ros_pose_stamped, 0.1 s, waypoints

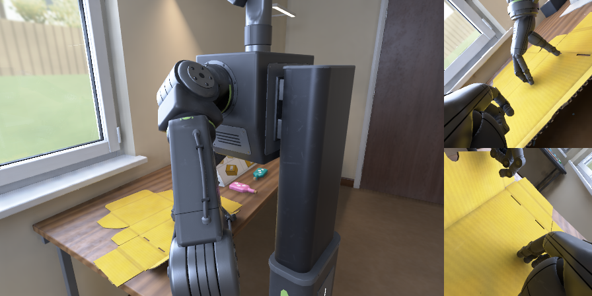R 356 -11 18, 4 -3 -100, 4 100 -3, 80, tips 13 -7 104, 18 85 105, 3 86 105, -11 86 102, -23 84 88. L 222 95 42, 25 -3 -97, -96 14 -25, 32, tips 12 -9 91, 13 -69 91, 5 -37 62, -8 -33 56, -18 -33 50. Base. Camera -310 551 552, 63 -72 -29, -76 -65 -1
right_pose: {position: {x: 0.3564, y: -0.0114, z: 0.0179}, orientation: {x: 0.021, y: 0.999, z: -0.014, w: 0.022}}
right_gripper: {position: 0.0803}
right_thumb: {thumb_x: 0.0125, thumb_y: -0.0071, thumb_z: 0.1043}
right_index: {index_x: 0.0175, index_y: 0.0855, index_z: 0.1055}
right_middle: {middle_x: 0.0034, middle_y: 0.0861, middle_z: 0.1052}
right_ring: {ring_x: -0.0106, ring_y: 0.0859, ring_z: 0.1022}
right_little: {little_x: -0.0235, little_y: 0.0844, little_z: 0.0877}
left_pose: {position: {x: 0.2217, y: 0.0954, z: 0.0421}, orientation: {x: -0.649, y: 0.750, z: -0.093, w: 0.085}}
left_gripper: {position: 0.0317}
left_thumb: {thumb_x: 0.0125, thumb_y: -0.0088, thumb_z: 0.0909}
left_index: {index_x: 0.0128, index_y: -0.0693, index_z: 0.0911}
left_middle: {middle_x: 0.0051, middle_y: -0.0368, middle_z: 0.0620}
left_ring: {ring_x: -0.0083, ring_y: -0.0334, ring_z: 0.0557}
left_little: {little_x: -0.0179, little_y: -0.0328, little_z: 0.0502}
base: {forward: 0.0000, left: 0.0000, turn_left: 0.000}

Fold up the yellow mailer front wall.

right_pose: {position: {x: 0.3654, y: -0.0111, z: 0.0026}, orientation: {x: 0.042, y: 0.999, z: -0.013, w: 0.025}}
right_gripper: {position: 0.0794}
right_thumb: {thumb_x: 0.0134, thumb_y: -0.0069, thumb_z: 0.1048}
right_index: {index_x: 0.0175, index_y: 0.0856, index_z: 0.1054}
right_middle: {middle_x: 0.0039, middle_y: 0.0859, middle_z: 0.1053}
right_little: {little_x: -0.0236, little_y: 0.0856, little_z: 0.0875}
left_pose: {position: {x: 0.2304, y: 0.0876, z: 0.0380}, orientation: {x: -0.635, y: 0.760, z: -0.105, w: 0.089}}
left_gripper: {position: 0.0322}
left_thumb: {thumb_x: 0.0129, thumb_y: -0.0082, thumb_z: 0.0898}
left_index: {index_x: 0.0127, index_y: -0.0699, index_z: 0.0912}
left_middle: {middle_x: 0.0059, middle_y: -0.0368, middle_z: 0.0621}
left_ring: {ring_x: -0.0084, ring_y: -0.0333, ring_z: 0.0552}
left_little: {little_x: -0.0181, little_y: -0.0323, little_z: 0.0502}
base: {forward: 0.0005, left: 0.0007, turn_left: 0.000}
